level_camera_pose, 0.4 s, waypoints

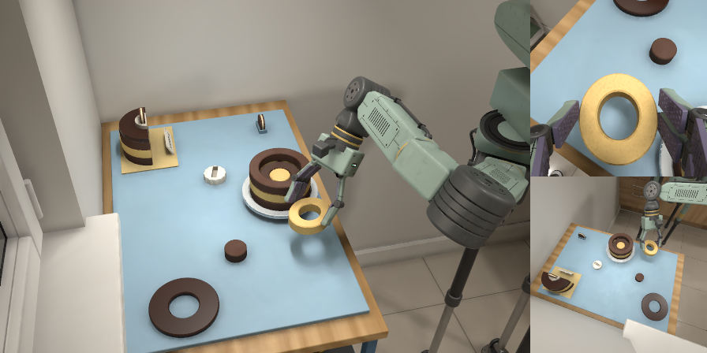R 93 821 840, -43 81 -41, -69 0 72, 80. Base. Camera 943, 0 66 75, 100 0 0
R523705460457581459431500572080 B500500500

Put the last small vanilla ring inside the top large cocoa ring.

R517695475447581473454500589079
